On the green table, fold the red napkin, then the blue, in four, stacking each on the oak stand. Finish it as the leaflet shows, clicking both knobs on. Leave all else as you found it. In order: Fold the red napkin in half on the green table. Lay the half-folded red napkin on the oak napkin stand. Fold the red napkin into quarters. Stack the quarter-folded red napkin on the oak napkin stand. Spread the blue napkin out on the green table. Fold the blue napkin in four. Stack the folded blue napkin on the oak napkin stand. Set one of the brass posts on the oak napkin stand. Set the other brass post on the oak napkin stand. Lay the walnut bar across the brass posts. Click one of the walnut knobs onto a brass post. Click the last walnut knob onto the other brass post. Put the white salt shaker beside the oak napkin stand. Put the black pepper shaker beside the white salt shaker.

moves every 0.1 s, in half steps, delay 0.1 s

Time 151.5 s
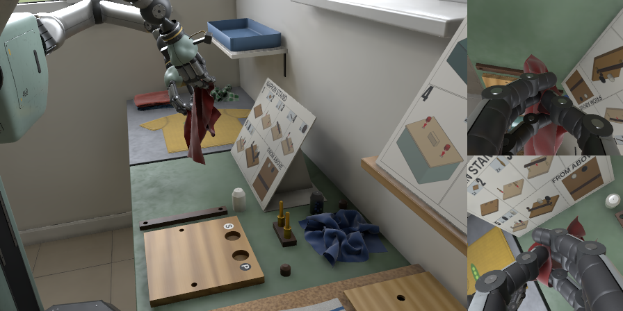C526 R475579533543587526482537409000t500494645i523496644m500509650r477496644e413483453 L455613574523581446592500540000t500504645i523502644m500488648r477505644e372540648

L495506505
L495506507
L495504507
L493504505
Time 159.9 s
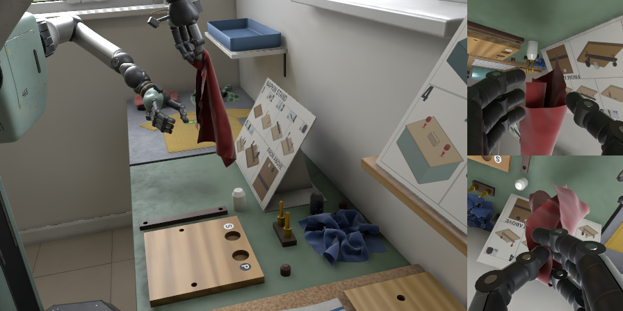C526 R471562534523597498444515581000t500495645i523496644m500510650r477496644e413487471 L446621568562550440570501572042t500531645i523471646m500471647r477471646e345554652

hold
hold
hold
hold
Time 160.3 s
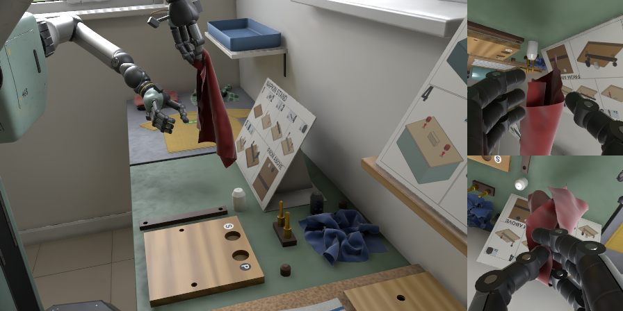C526 R471562534523597498444516581000t500495645i523496644m500510650r477496644e413487471 L446621568562550440570501572042t500531645i523471646m500471647r477471646e345554652

hold
hold
hold
hold
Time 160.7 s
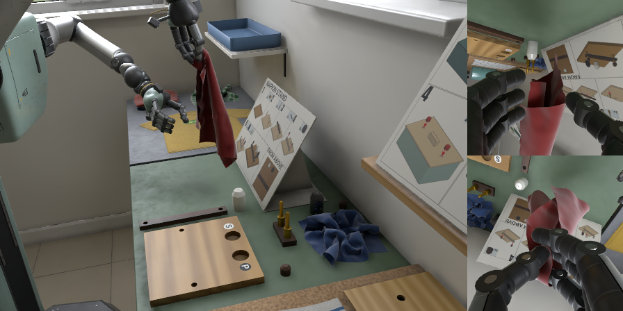C526 R471562534523597498444516581000t500495645i523496644m500510650r477496644e413487471 L446621568562550440570501572042t500531645i523471646m500471647r477471646e345554652

hold
hold
hold
hold
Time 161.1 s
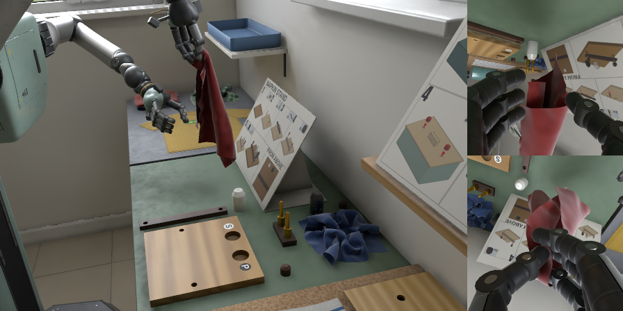C526 R471562534523597498444516581000t500495645i523496644m500510650r477496644e413487471 L446621568562550440570501572042t500531645i523471646m500471647r477471646e345554652

hold
hold
hold
hold
hold
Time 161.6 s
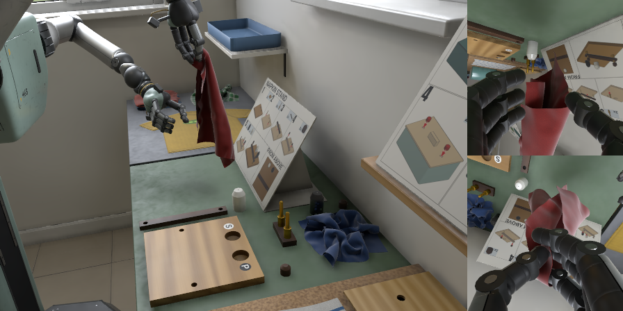C526 R471562534523597498444516581000t500495645i523496644m500510650r477496644e413487471 L446621568562550440570501572042t500531645i523471646m500471647r477471646e345554652

hold
hold
hold
hold
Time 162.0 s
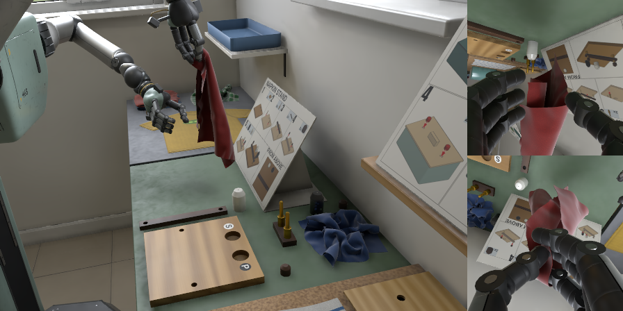C526 R471562534523597498444516581000t500495645i523496644m500510650r477496644e413487471 L446621568562550440570501572042t500531645i523471646m500471647r477471646e345554652

hold
hold
hold
hold
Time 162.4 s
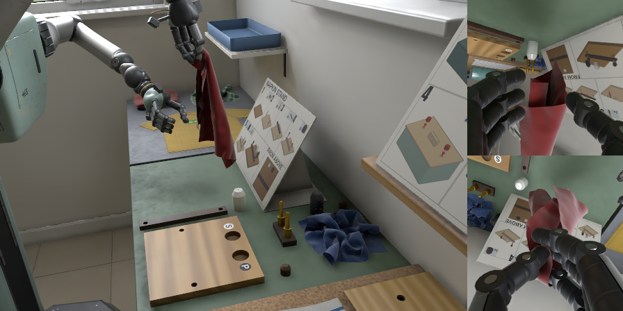C526 R471562534523597498444516581000t500495645i523496644m500510650r477496644e413487471 L446621568562550440570501572042t500531645i523471646m500471647r477471646e345554652

hold
R500500500502510500500 L499498496500498500500
R504504501506524501500e504508512 L503496496500496500500
R506506501511536505500 L505496493500494500500
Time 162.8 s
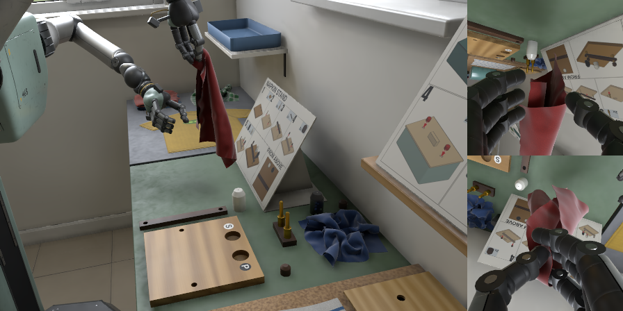C526 R471562534523597497446515583000t500495645i523496644m500510650r477496644e413488472 L446621568562550440569501572042t500531645i523471646m500471647r477471646e345554652

R508506503515546506500e509510507 L509496491500492500500
R509508505517552506500e513514504 L511496489500490500500
R509508505519560506500e514516502 L511496489500490500500
R509510505519562508500e516518500 L511496489500488500500
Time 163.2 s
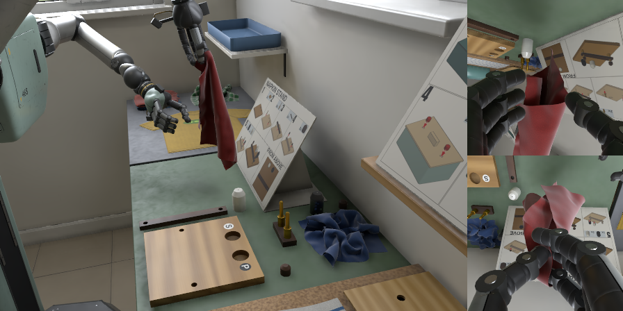C526 R473564535519598500475505597000t500495645i523496644m500510650r477496644e415490473 L449620566566550443565501576042t500531645i523471646m500471647r477471646e348554652

R511508505519562508500e522520497 L510496487500488500500
R511508505519562508500e524522495 L512494486500488500500
R509510505519562508500e518518496 L514494484502490498500
R507510505515562508500e513518506 L516494482502490498500
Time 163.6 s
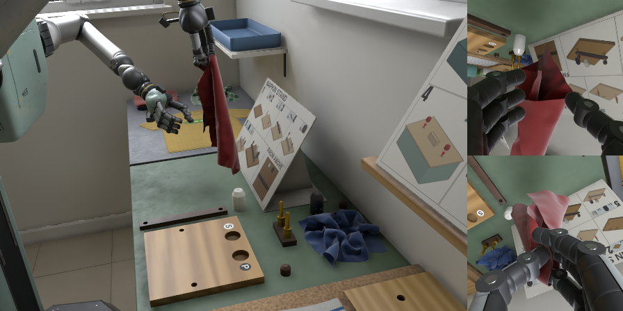C526 R476566537515599506522490597000t500495644i523496644m500510650r477496644e420493471 L452620564570550449558501581042t500531645i523471646m500471647r477471646e353553652

R507510507511562509500e509518519 L516496482500488500500e536506495
R507510509509564509500e505516526 L518496482500488500500
R505510509509564509500e503514524 L517496480500488500500
R507508507509562509500e505516522 L519494477500488500500
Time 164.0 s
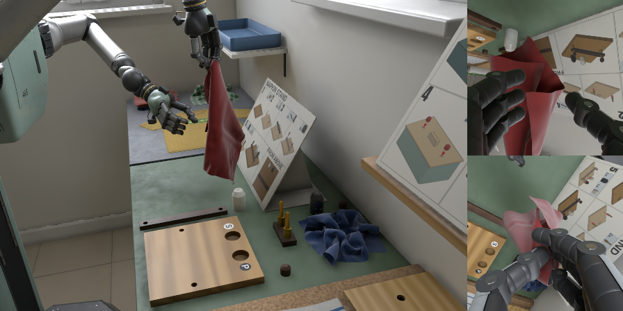C526 R478569539513599508565485574000t500496644i523496644m500510650r477496644e421497473 L456620561574550456551500586042t500531645i523471646m500471647r477471646e360554651

R507508505509560509500e511522521 L517494478500490500500
R505508505509554507500e513522519 L516494480500492500500
R503508504507544507500 L512496482500492500500
R500504502505532505500 L509496489500494498500
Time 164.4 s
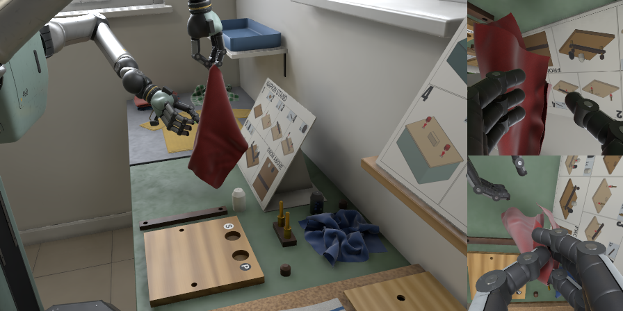C526 R480571542510599510592487537000t500496644i523496644m500510650r477496644e423500476 L460619557577550461544501590042t500531645i523471646m500471647r477471646e370554649

R498502502503524504500 L505496491500496498500
R498500500
hold
hold
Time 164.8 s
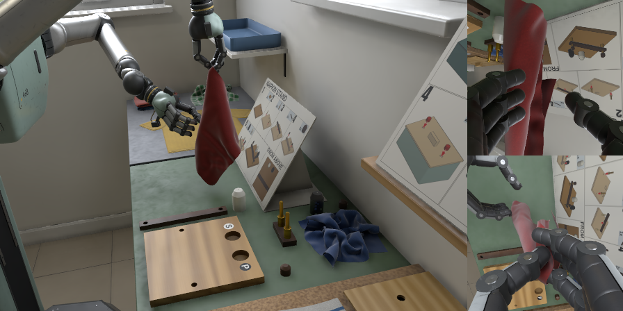C526 R481572543509599510597489520000t500497644i523496644m500510650r477496644e424503478 L462618555579550464541501591042t500531645i523471646m500471647r477471646e373555648

R497498496
hold
hold
hold
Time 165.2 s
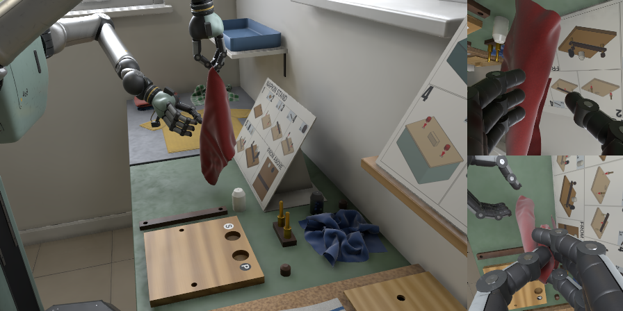C526 R481572543509599510597489520000t500497644i523496644m500510650r477496644e424503478 L462618555579550464541501591042t500531645i523471646m500471647r477471646e373555648

hold
hold
hold
hold
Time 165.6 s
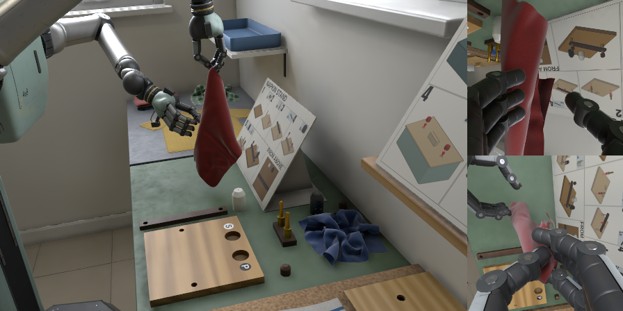C526 R481572543509599510597489520000t500497644i523496644m500510650r477496644e424503478 L462618555579550464541501591042t500531645i523471646m500471647r477471646e373555648

hold
hold
hold
hold
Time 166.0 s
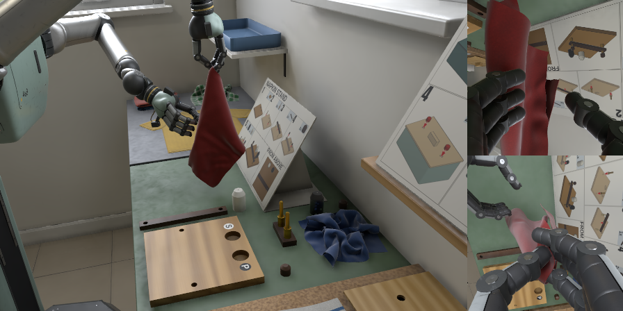C526 R481572543509599510597489520000t500497644i523496644m500510650r477496644e424503478 L462618555579550464541501591042t500531645i523471646m500471647r477471646e373555648

hold
hold
hold
hold
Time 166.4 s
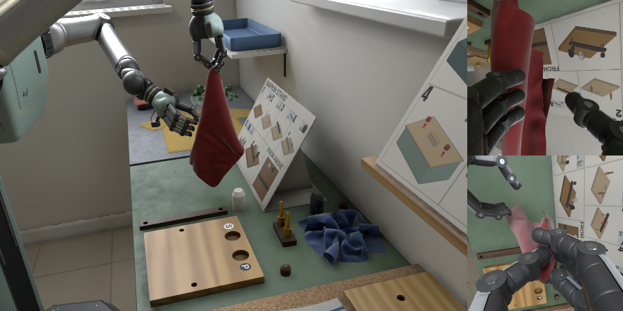C526 R481572543509599510597489520000t500497644i523496644m500510650r477496644e424503478 L462618555579550464541501591042t500531645i523471646m500471647r477471646e373555648

hold
hold
hold
hold
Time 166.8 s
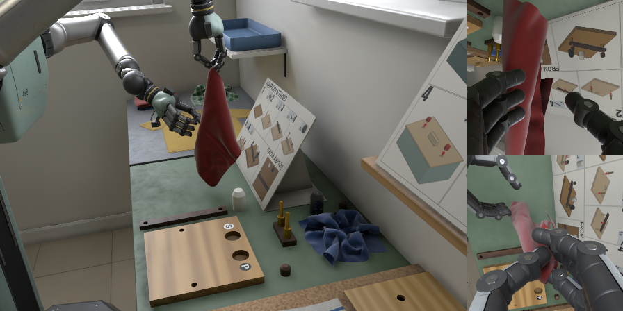C526 R481572543509599510597489520000t500497644i523496644m500510650r477496644e424503478 L462618555579550464541501591042t500531645i523471646m500471647r477471646e373555648

hold
hold
hold
hold
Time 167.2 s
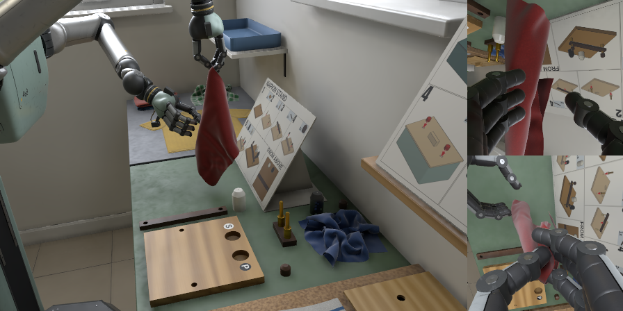C526 R481572543509599510597489520000t500497644i523496644m500510650r477496644e424503478 L462618555579550464541501591042t500531645i523471646m500471647r477471646e373555648

hold
hold
hold
hold
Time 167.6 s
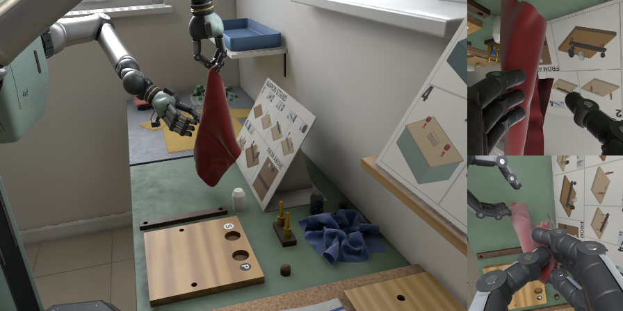C526 R481572543509599510597489520000t500497644i523496644m500510650r477496644e424503478 L462618555579550464541501591042t500531645i523471646m500471647r477471646e373555648

hold
hold
hold
hold
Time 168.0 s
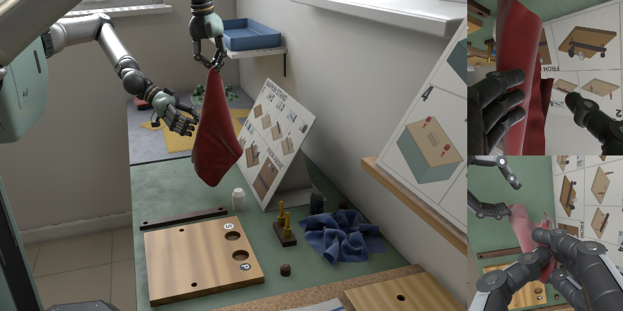C526 R481572543509599510597489520000t500497644i523496644m500510650r477496644e424503478 L462618555579550464541501591042t500531645i523471646m500471647r477471646e373555648

hold
hold
hold
hold
